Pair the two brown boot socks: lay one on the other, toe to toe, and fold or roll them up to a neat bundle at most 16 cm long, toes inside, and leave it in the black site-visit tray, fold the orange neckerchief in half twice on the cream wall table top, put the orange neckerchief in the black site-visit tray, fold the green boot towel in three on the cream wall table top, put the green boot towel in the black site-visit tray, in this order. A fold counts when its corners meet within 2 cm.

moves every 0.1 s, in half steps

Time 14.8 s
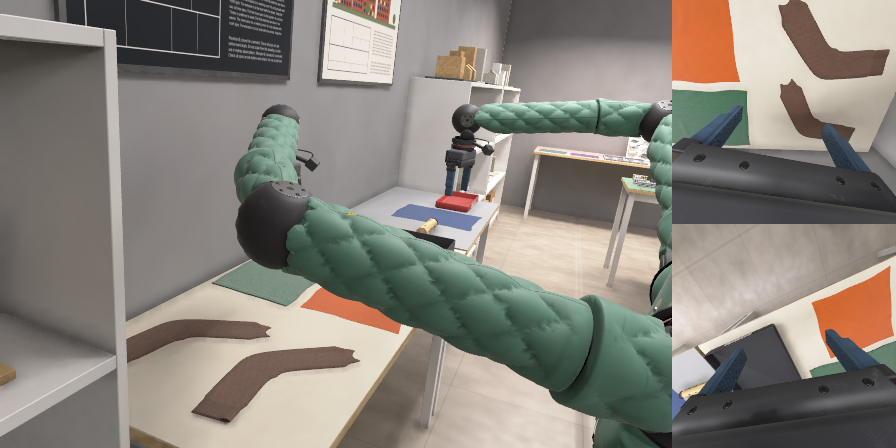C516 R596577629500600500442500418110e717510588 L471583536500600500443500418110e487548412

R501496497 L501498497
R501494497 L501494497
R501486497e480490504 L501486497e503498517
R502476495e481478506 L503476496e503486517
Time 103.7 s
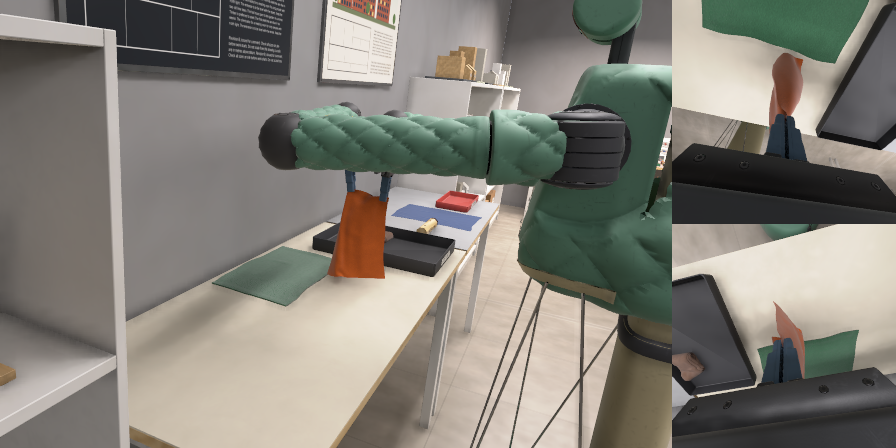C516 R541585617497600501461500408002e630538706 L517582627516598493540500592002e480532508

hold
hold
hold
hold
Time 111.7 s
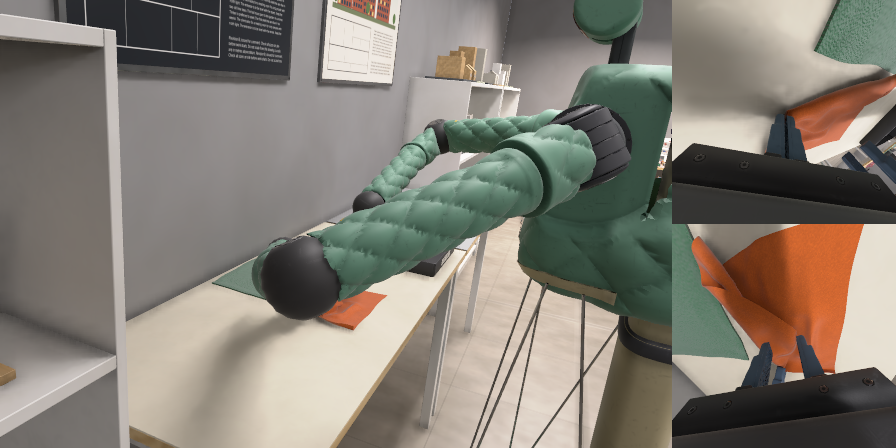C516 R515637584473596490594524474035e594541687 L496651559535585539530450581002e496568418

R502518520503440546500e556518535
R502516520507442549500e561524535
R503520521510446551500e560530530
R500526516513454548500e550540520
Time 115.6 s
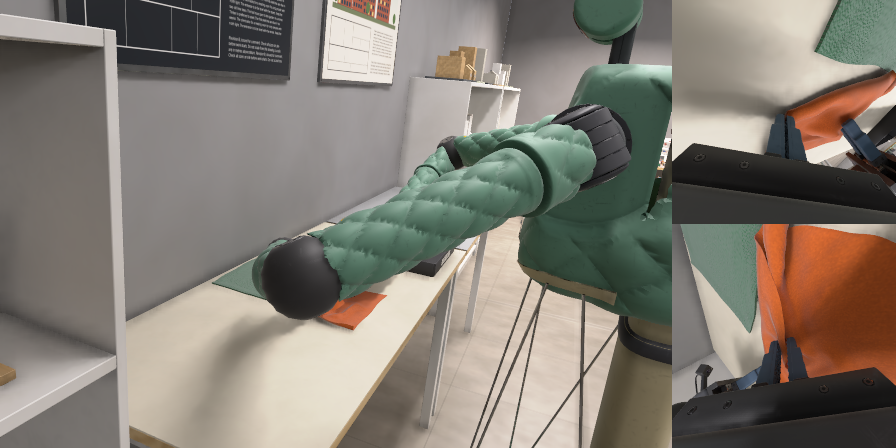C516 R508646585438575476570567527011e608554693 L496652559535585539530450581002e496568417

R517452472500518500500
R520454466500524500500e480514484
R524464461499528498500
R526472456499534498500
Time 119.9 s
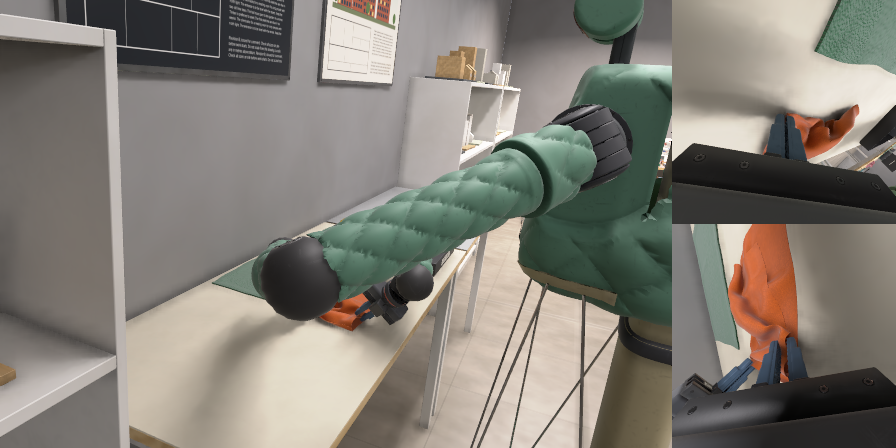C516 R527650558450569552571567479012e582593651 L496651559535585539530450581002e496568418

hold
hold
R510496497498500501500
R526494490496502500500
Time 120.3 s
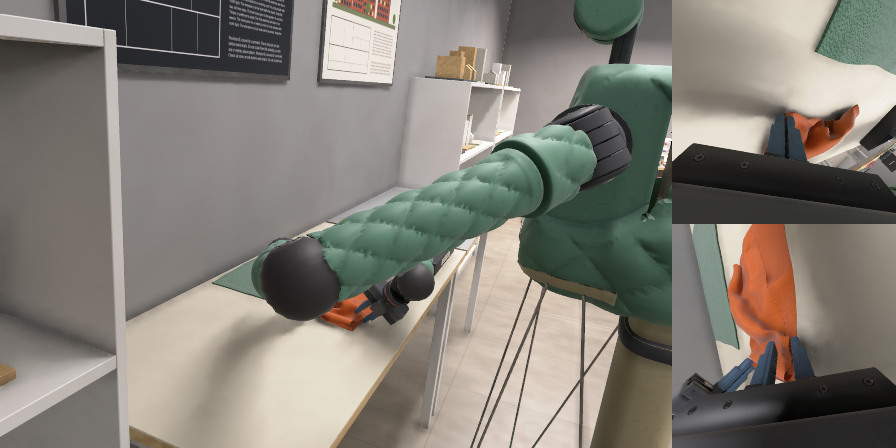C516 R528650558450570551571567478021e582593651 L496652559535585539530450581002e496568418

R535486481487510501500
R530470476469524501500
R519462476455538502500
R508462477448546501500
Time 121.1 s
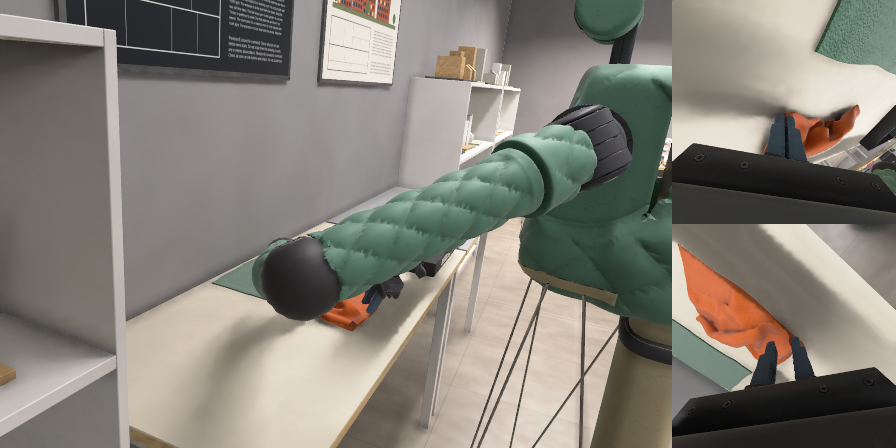C516 R530639549475594525532532411021e599615645 L496651559535585539530450581002e496568418

R476486490465562494500e479484500
R476486490466564492500e470472508
R476486490468564488500e469466510
R476486490472564486500e466458512
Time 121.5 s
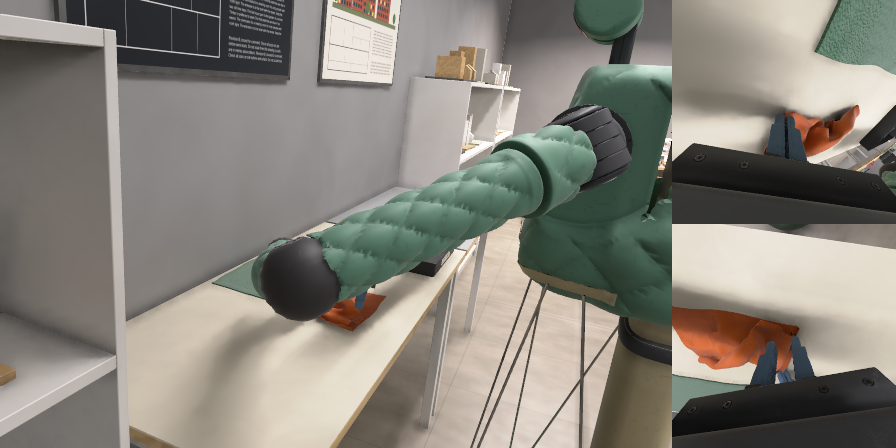C516 R524637547491599510487508401021e594610646 L496651559535585539530450581002e496568418

R479488491476556486500e467458511
R484490493484544488500e474468510
R491492496491530491500e482478505
R498496497495514496500e492490502
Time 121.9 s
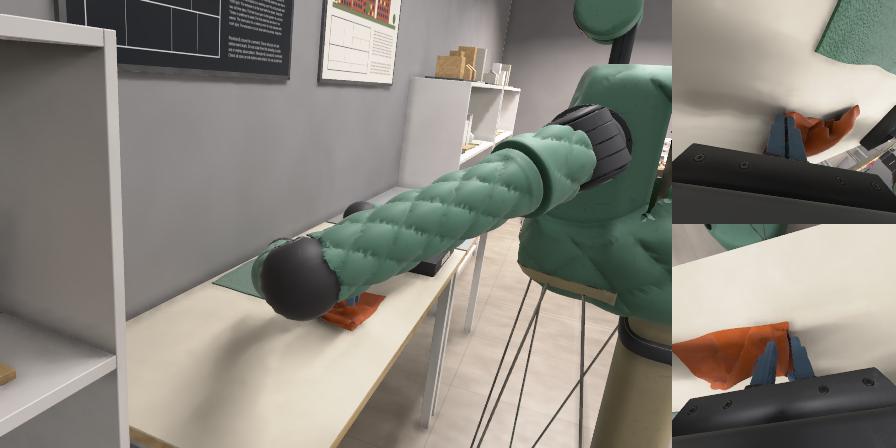C516 R521635545500600501459501409021e589603648 L496651559535585539530450581002e496568418

R503496501
hold
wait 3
R501498502
hold
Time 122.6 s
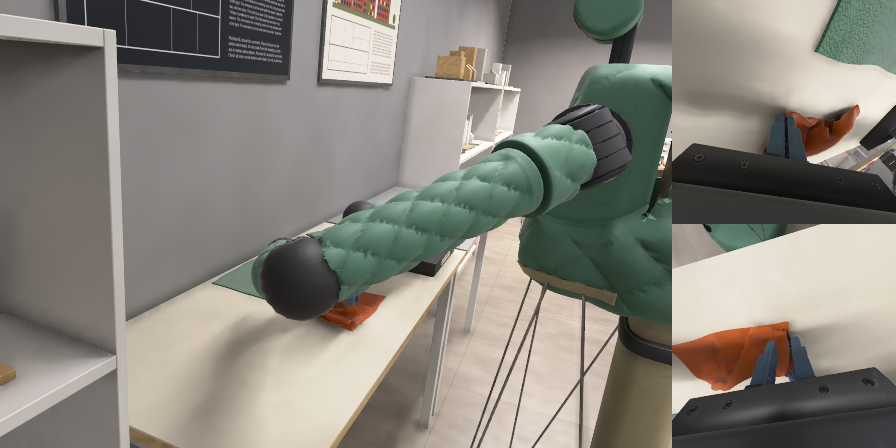C516 R521635545500600500459500409021e589603649 L496652559535585539530450581002e496568418

R503498501
hold
hold
R500520496498500501516
R494542490
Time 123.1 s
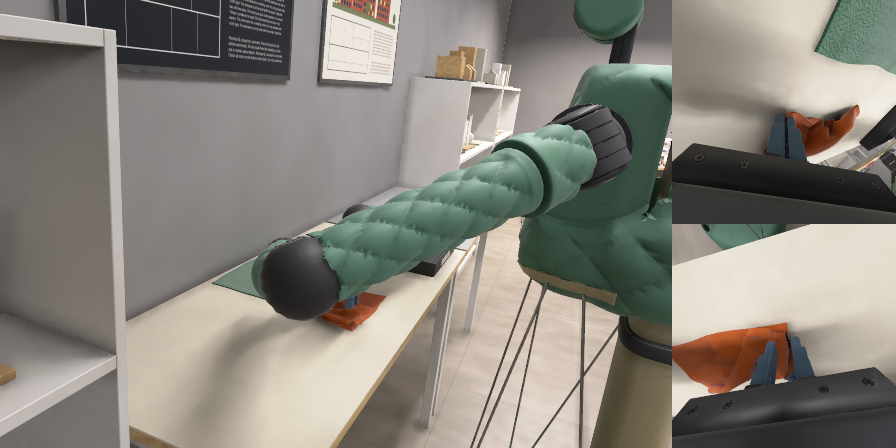C516 R520639545500600500459500409021e589604648 L496651559535585539530450581002e496568418

R493548488
R494540490
R499524494498502501500
hold
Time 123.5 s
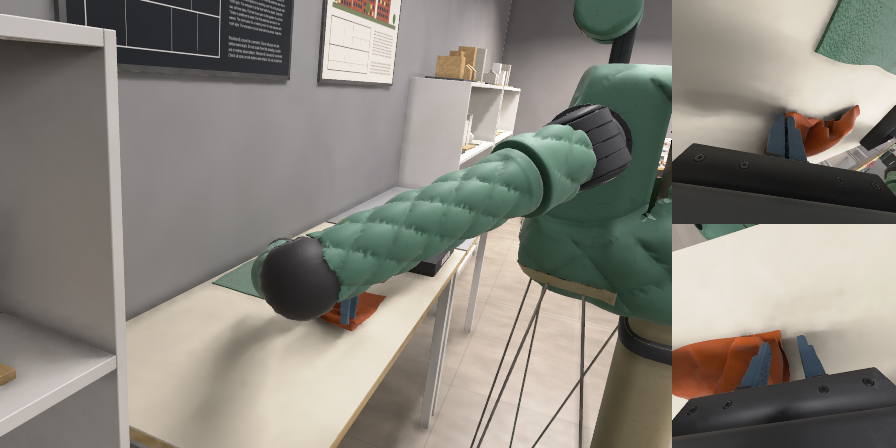C516 R519647543500600499458499409037e591607645 L496652559535585539530450581002e496568418

hold
hold
hold
hold
R508474514500500500463
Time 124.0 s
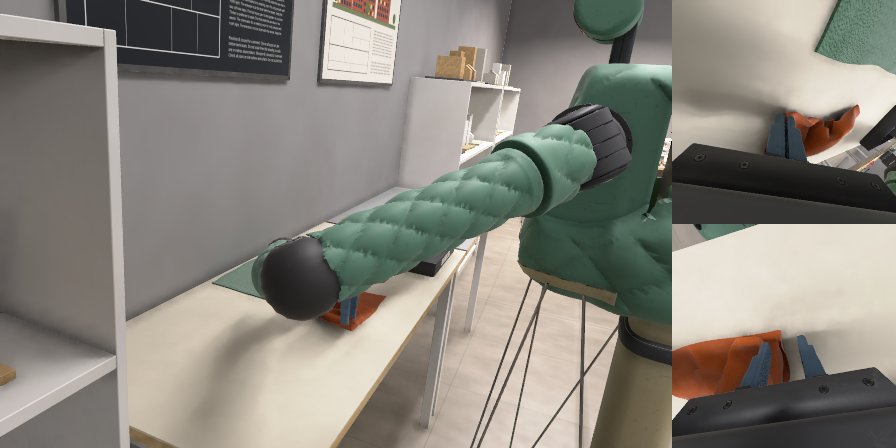C516 R519646543500600499458499409037e591607646 L496652559535585539530450581002e496568418

R512452530500498500500e497476527
R514452554500490500500
R513464573500484500500
R512480583502480499500
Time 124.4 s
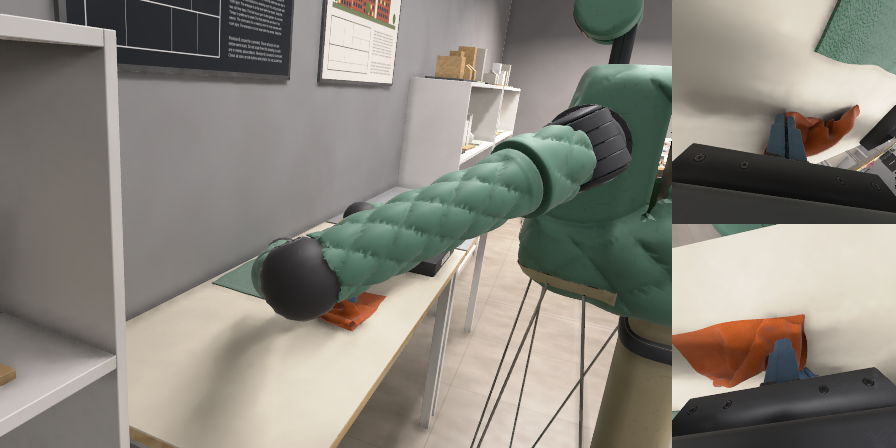C516 R521637556500600499466499406000e594602655 L496651559535585539530450581002e496568418

R509490586502478499500
R509496582500476500500
R509496582500476500500
R508496580502478499500e533464555
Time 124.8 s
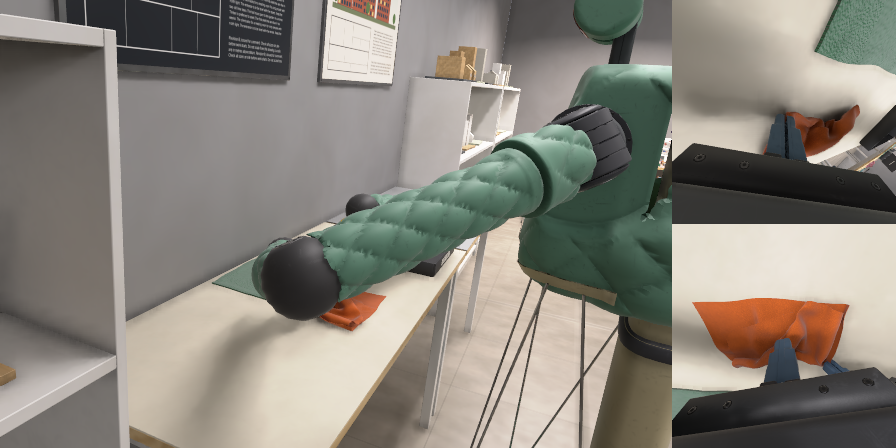C516 R523637574500600500483500401000e602595669 L496652559535585539530450581002e496568418

R510498579502478499500
R509508570500482500500
R513522564500486500500
R515534551
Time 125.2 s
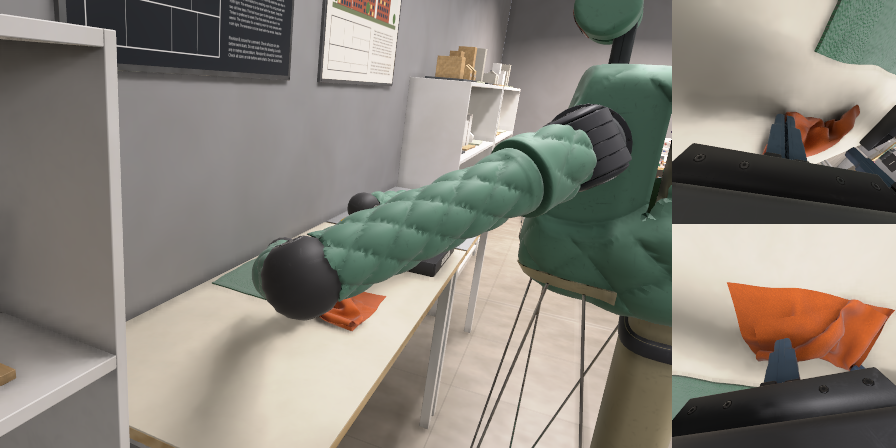C516 R525640589500600500495500400000e611590679 L496651559535585539530450581002e496568418

R514540538500498500500
R514540529
R511536524
R511532519
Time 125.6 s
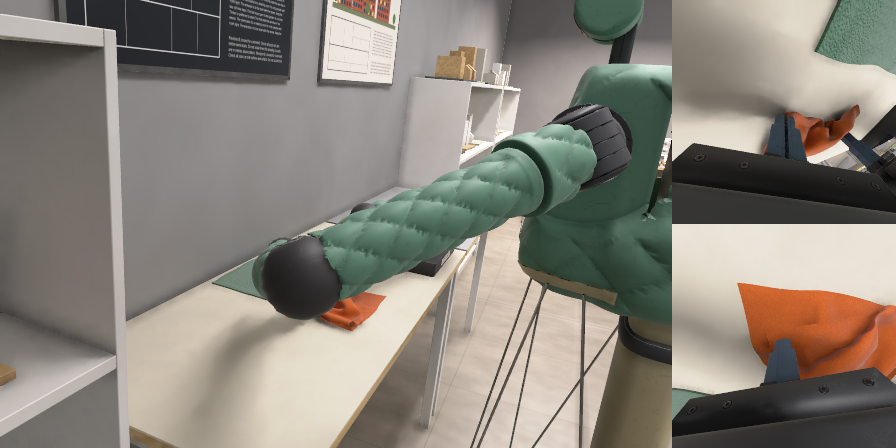C516 R527649594500600500496500400000e618591681 L496652559535585539530450581002e496568417

R510528517
R507520512
R505512504
R502506499
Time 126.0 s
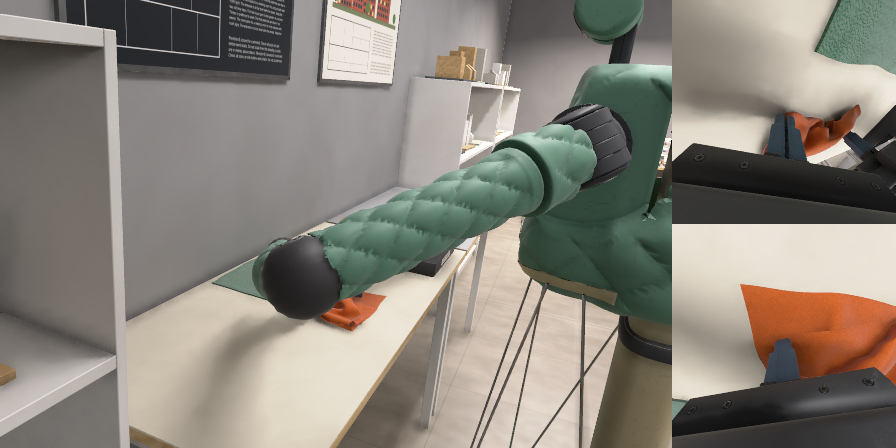C516 R528654596500600500496500400000e621593682 L496651559535585539530450581002e496568418

R502500499
hold
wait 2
R504498500
R507498501500502500500
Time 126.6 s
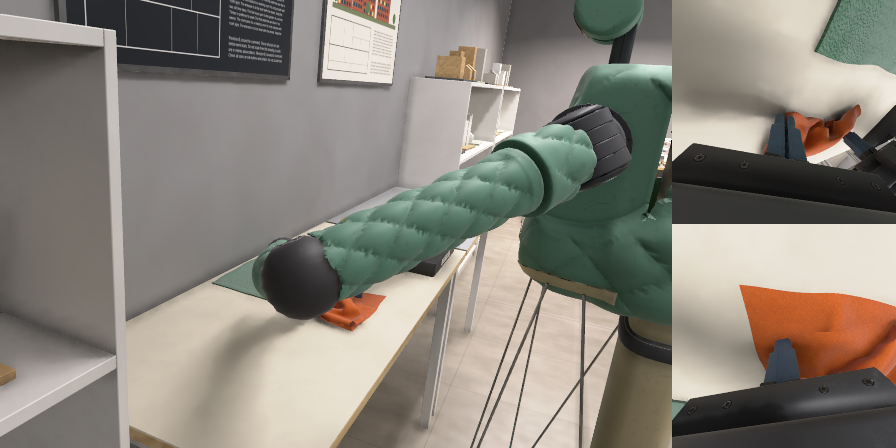C516 R529654596500600500495500400000e621593682 L496652559535585539530450581002e496568418

R511500503500506500500
R516500505500508500500
R520500507500510500500
R522500506500512500500
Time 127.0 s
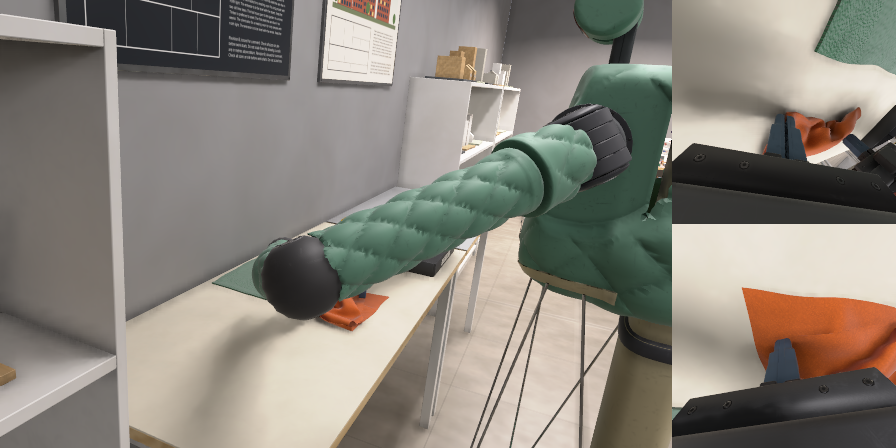C516 R532654597500600500489500401000e624594682 L496651559535585539530450581002e496568418

R522500506500512500500
R520500507500512500500
R521500509500514500500
R523500508500514500500
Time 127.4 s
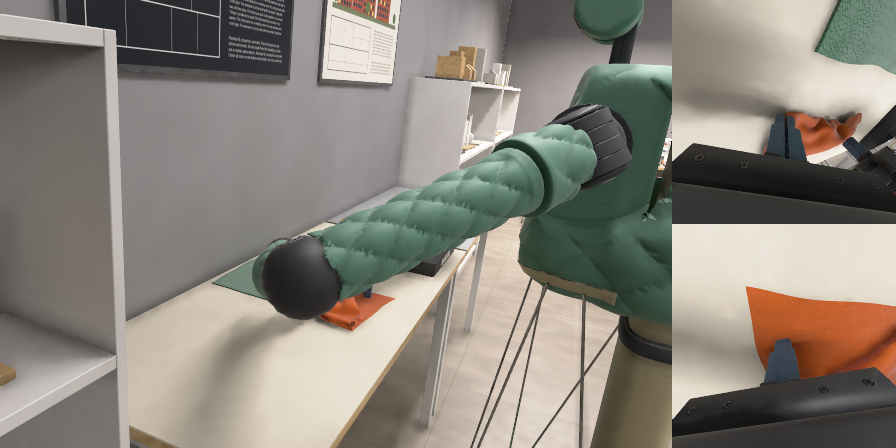C516 R536654598500600500479500402000e628595684 L496652559535585539530450581002e496568418

R522500506500510500500
R514500504500506500500
R506500503
hold
hold
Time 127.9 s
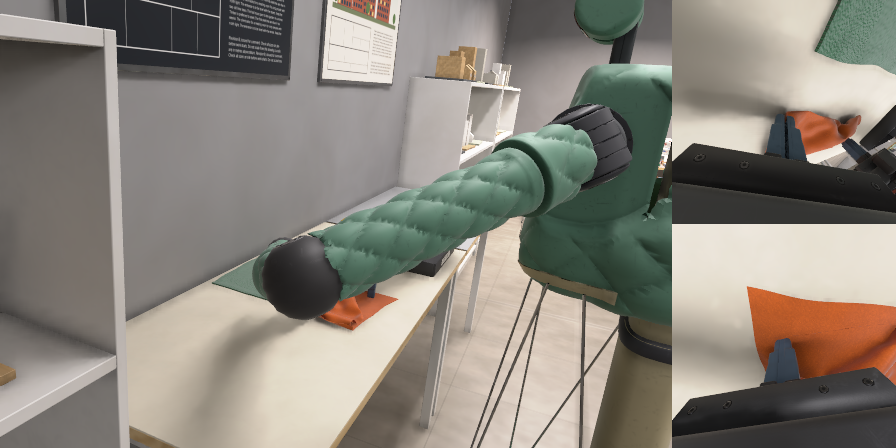C516 R538654599500600500475500403000e631596684 L496652559535585539530450581002e496568418

R508500507
R513500511
R516500516
R520500519
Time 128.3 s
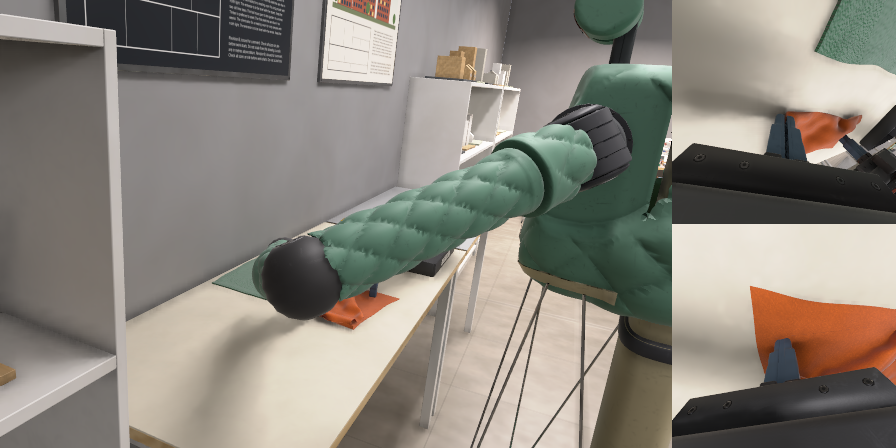C516 R539654601500600500475500403000e633595685 L496652559535585539530450581002e496568418

R522500520
R522500520
R518500515
R514500513
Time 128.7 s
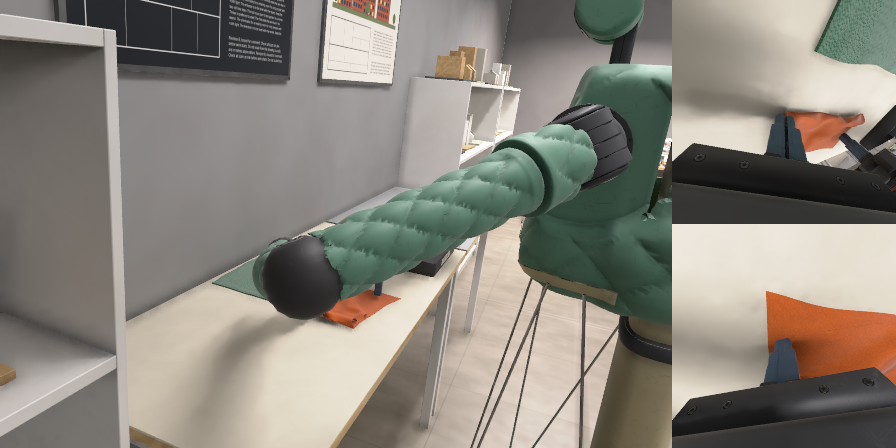C516 R543654604500600500475500403000e638594688 L496652559535585539530450581002e496568418

R510500510
R509502509
hold
hold
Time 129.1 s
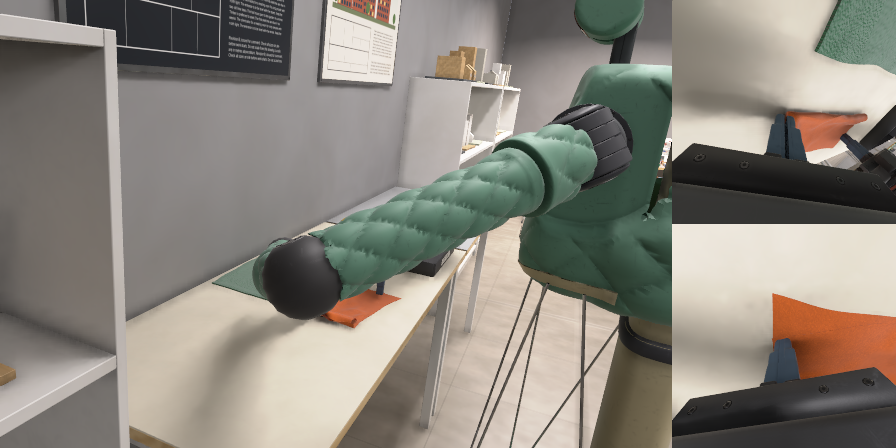C516 R545654606500600500475500403000e640593689 L496652559535585539530450581002e496568418

hold
R501478497
R497456490
R489440472501502502500
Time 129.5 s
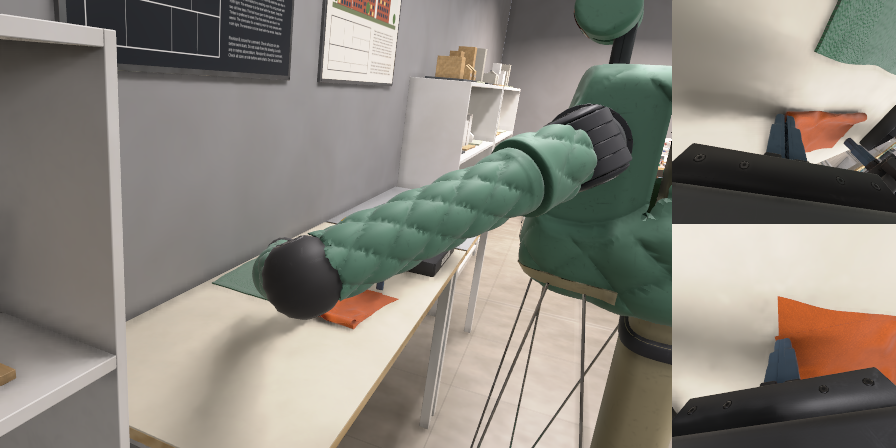C516 R544648604500600500475500403000e638592689 L496652559535585539530450581002e496568418

R483438450501506502500e442496482
R475450427501510502500
R470468409502512503500
R467480399502514503500
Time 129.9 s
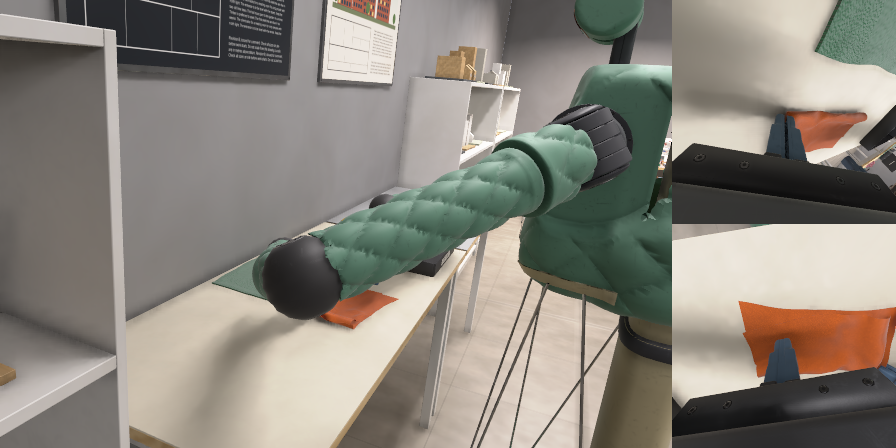C516 R538639587498600501468501405000e624595682 L496652559535585539530450581002e496568417

R466486402502514503500
R467492404502514503500e423528431
R470498405500512504500e428526428
R469504407500512504500e433526425
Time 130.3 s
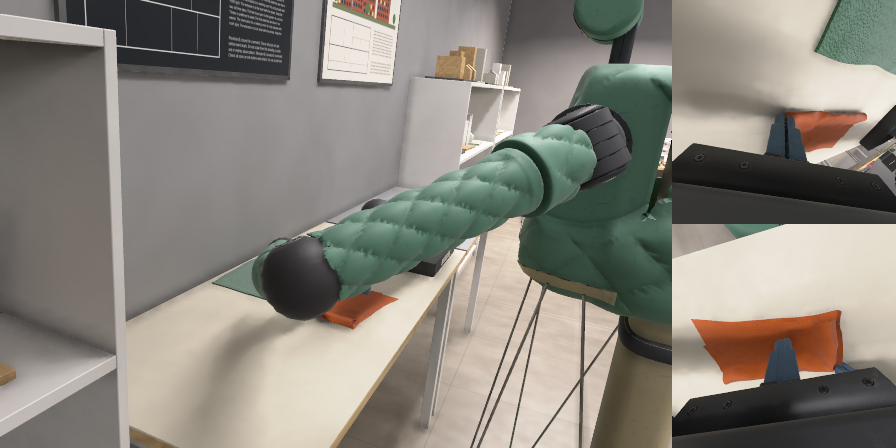C516 R530639566496600503458501409000e607601667 L496652559535585539530450581002e496568418

R471508415500512504500
R477508430500508504500
R485506449499506503500
R493500474
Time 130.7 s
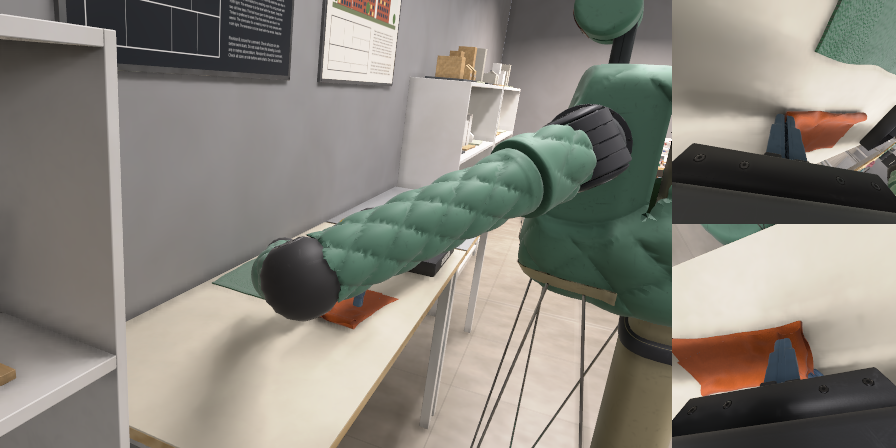C516 R524641552494600503453500412000e598606654 L496652559535585539530450581002e496568418

R500498491
hold
hold
R501498502506484506530
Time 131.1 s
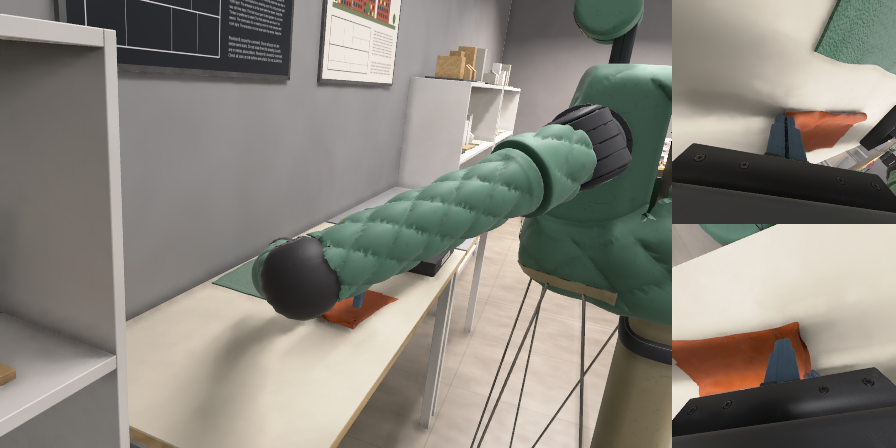C516 R524641552494600503454500411000e597607653 L496651559535585539530450581002e496568418

R500498500510466513500
R502496499514452517500e476458523
R504498500520444519500
R503498501524440519500
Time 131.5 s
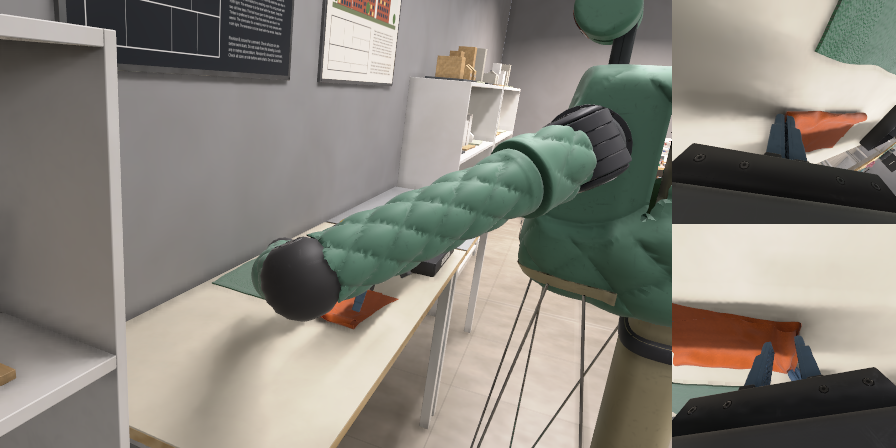C516 R524641552478597511489509401030e593599658 L496652559535585539530450581002e496568418

R502498499526440518500
R502500499528440517500e464440513
R502502499532440516500
R502504499536442515500
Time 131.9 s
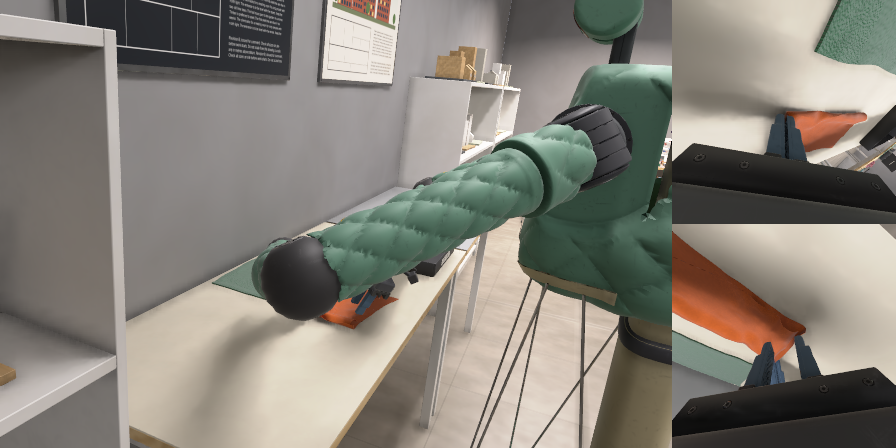C516 R524642552460590518531532410030e586586661 L496652559535585539530450581002e496568418

R502508499536446512500
R502510499538448511500e456442490
R504512500543448511500e449438483
R504512500543452511500e451444477
